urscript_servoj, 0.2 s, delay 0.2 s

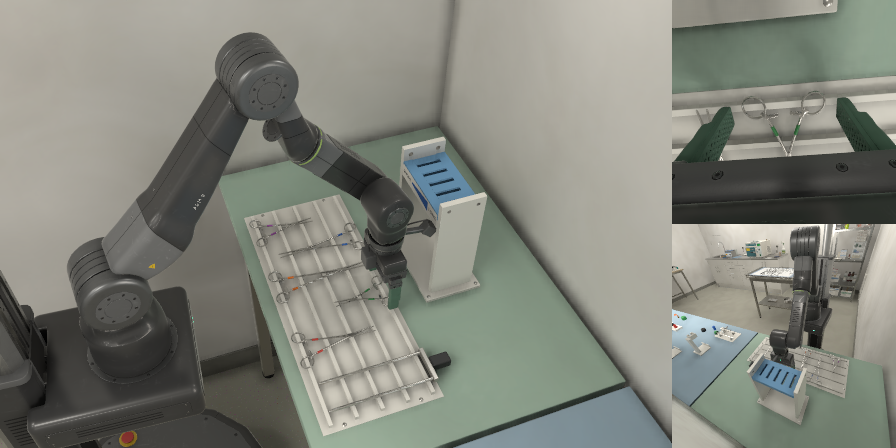R joints -12 50 88 0 42 7, 563 37 36, 0 0 -100, 7 -100 0, 97. Torso joints 518. Base. Camera 242 -815 1142, 18 68 -72, 96 -26 -1
servoj([-0.2018, 0.8697, 1.5427, 0.0036, 0.7297, 0.1270])
rq_move(30)
set_torso([0.518])
set_base([0.000, 0.000, 0.0000])

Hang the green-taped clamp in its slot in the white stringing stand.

servoj([-0.2029, 0.8972, 1.5433, 0.0035, 0.7023, 0.1194])
